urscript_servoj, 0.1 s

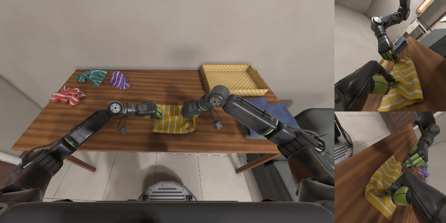R joints 48 41 -57 108 64 -70 -44, 464 -121 830, 34 -18 -93, -2 98 -19, 0, tips 13 51 121, 22 46 124, 3 54 128, -13 47 122, -28 49 109. L joints 33 39 -47 96 100 -43 -66, 469 45 827, 23 -46 -86, -10 86 -49, 0, tips 16 -40 125, 21 -53 126, 9 -52 126, -13 -47 122, -28 -49 110. Torso joints 389. Base. Head 0 52. Camera 97 0 1351, 62 0 -79, 0 -100 0
servoj([0.8375, 0.7154, -0.9879, 1.8875, 1.1231, -1.2262, -0.7743]) # right
rq_move(255) # right
set_thumb([0.013, 0.051, 0.121]) # right
set_index([0.022, 0.046, 0.124]) # right
set_middle([0.003, 0.054, 0.128]) # right
set_ring([-0.013, 0.047, 0.122]) # right
set_little([-0.028, 0.049, 0.109]) # right
servoj([0.5814, 0.6736, -0.8274, 1.6839, 1.7396, -0.7440, -1.1490]) # left
rq_move(255) # left
set_thumb([0.016, -0.040, 0.125]) # left
set_index([0.021, -0.053, 0.126]) # left
set_middle([0.009, -0.052, 0.126]) # left
set_ring([-0.013, -0.047, 0.122]) # left
set_little([-0.028, -0.049, 0.110]) # left
set_torso([0.389])
set_base([0.000, 0.000, 0.0000])
set_head([0.0000, 0.9060])

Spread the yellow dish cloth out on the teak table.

servoj([0.8526, 0.6877, -0.9914, 1.8194, 1.1452, -1.2262, -0.8120]) # right
rq_move(254) # right
set_thumb([0.022, 0.085, 0.097]) # right
set_index([0.018, 0.024, 0.111]) # right
set_middle([0.005, 0.036, 0.117]) # right
servoj([0.5986, 0.6471, -0.8295, 1.6231, 1.7623, -0.7763, -1.1569]) # left
set_thumb([0.022, -0.086, 0.096]) # left
set_index([0.018, -0.024, 0.111]) # left
set_middle([0.005, -0.039, 0.118]) # left
set_base([0.000, 0.000, 0.0001])
set_head([0.0019, 0.9049])
